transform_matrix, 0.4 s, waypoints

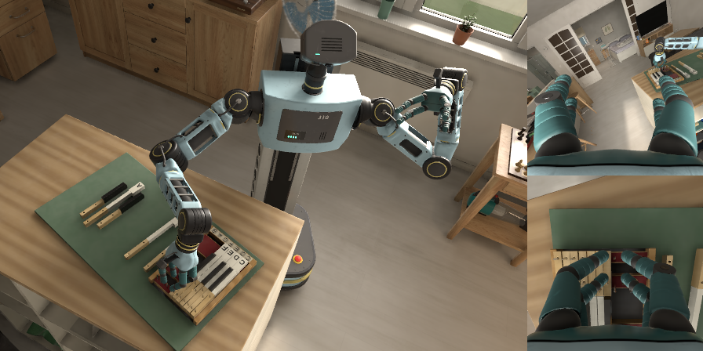R 575 -415 82, 26 -26 -93, -70 -72 0, 16, tips 19 -16 131, 19 16 131, -19 16 131, -19 -18 131. L 279 258 440, 74 -67 -8, -63 -65 -42, 112, tips 19 66 131, 19 -66 131, -19 -66 131, -19 66 131. Base. Camera 1109 -341 1184, -63 14 -76, 8 99 12
right matrix: 0.668 -0.696 0.265 0.575 -0.647 -0.718 -0.257 -0.415 0.369 0.000 -0.929 0.082; gripper: 0.016; thumb: 0.019 -0.016 0.131; index: 0.019 0.016 0.131; middle: -0.019 0.016 0.131; ring: -0.019 -0.018 0.131
left matrix: -0.229 -0.629 0.742 0.279 -0.363 -0.652 -0.665 0.258 0.903 -0.422 -0.079 0.440; gripper: 0.112; thumb: 0.019 0.066 0.131; index: 0.019 -0.066 0.131; middle: -0.019 -0.066 0.131; ring: -0.019 0.066 0.131
base: 0.000 0.000 0.000

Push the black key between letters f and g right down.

right matrix: 0.674 -0.693 0.257 0.574 -0.646 -0.721 -0.249 -0.420 0.358 0.002 -0.934 0.069; ring: -0.019 -0.016 0.131
left matrix: -0.230 -0.629 0.743 0.279 -0.364 -0.652 -0.665 0.258 0.903 -0.423 -0.079 0.440
base: 0.000 0.000 0.001
